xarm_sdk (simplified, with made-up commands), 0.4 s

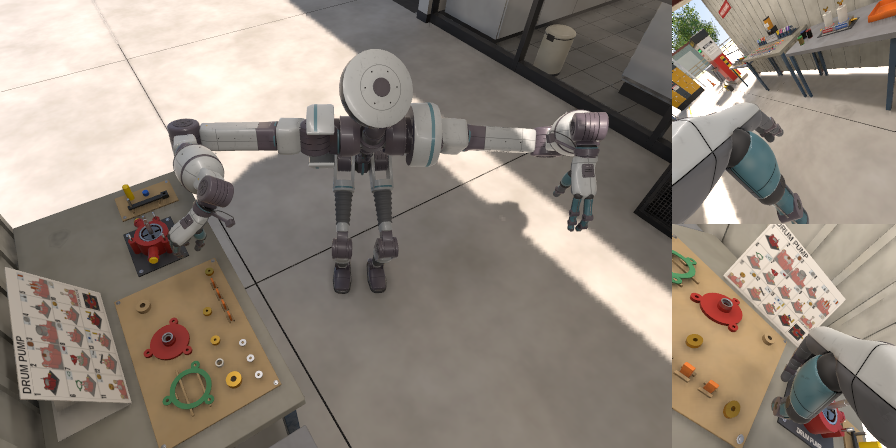R 532 -620 120, -13 -16 -98, 54 -84 7, 16, tips 21 32 153, 23 82 155, 9 55 93. L 508 568 259, 0 0 -100, -100 0 0, 119, tips 21 14 152, 30 -130 154, 6 -130 154. Base. Camera 1401 -158 1230, -66 1 -75, 2 100 0
right.set_servo_cartesian([531.5, -620.1, 119.7, 176.1, 11.3, 32.1])
right.set_gripper_position(114)
right.move_thumb(21.5, 32.0, 153.4)
right.move_index(22.9, 82.0, 155.0)
right.move_middle(8.6, 54.6, 92.7)
left.set_servo_cartesian([507.9, 568.4, 258.9, 180.0, 0.1, -90.0])
left.set_gripper_position(850)
left.move_thumb(21.4, 13.5, 151.9)
left.move_index(29.9, -129.6, 153.6)
left.move_middle(5.8, -130.1, 154.5)
base.move(0.0, 0.0, 0.0)

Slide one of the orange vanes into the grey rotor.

right.set_servo_cartesian([560.6, -585.4, 100.8, 174.1, 14.9, 27.1])
right.set_gripper_position(46)
right.move_thumb(21.6, 40.8, 152.5)
right.move_index(24.1, 72.9, 154.0)
left.set_servo_cartesian([507.8, 568.5, 258.9, 180.0, 0.0, -90.0])
